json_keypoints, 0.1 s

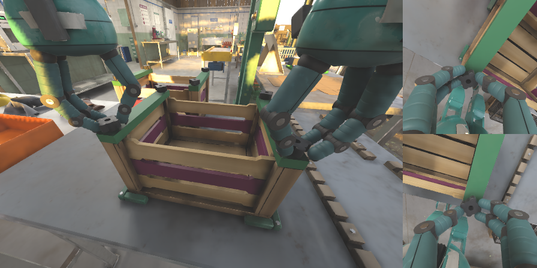R 335 -78 191, 0 1 -100, 30 -95 -1, 19, tips 0 -17 145, 12 22 147, -12 15 146. L 353 193 191, 0 0 -100, 47 -88 0, 17, tips 0 17 144, 12 -15 145, -12 -20 147. Base. Head 10 36. Camera 193 16 296, 79 14 -59, 18 -98 0
{"right": {"points": [334.6, -79.1, 311.1, 328.8, -59.8, 191.3, 340.5, -96.5, 191.0], "thumb": [0.0, -17.2, 145.1], "index": [11.5, 21.9, 146.5], "middle": [-11.5, 15.0, 146.1]}, "left": {"points": [352.7, 193.4, 310.8, 361.3, 177.0, 190.8, 343.8, 209.6, 190.8], "thumb": [0.0, 16.6, 144.5], "index": [11.5, -15.4, 145.5], "middle": [-11.5, -19.6, 146.7]}, "base": [0.0, 0.0, 0.000], "head": [0.180, 0.634]}

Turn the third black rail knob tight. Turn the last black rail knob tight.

{"right": {"points": [335.5, -75.9, 311.1, 338.2, -57.6, 191.2, 331.9, -92.4, 191.0], "thumb": [0.0, -15.2, 144.1], "index": [11.5, 19.2, 146.2], "middle": [-11.5, 14.6, 145.6]}, "left": {"points": [353.3, 190.6, 310.8, 354.2, 179.6, 190.8, 354.2, 201.4, 190.8], "thumb": [0.0, 15.7, 144.6], "index": [11.5, -15.2, 145.6], "middle": [-11.5, -13.3, 145.2]}}
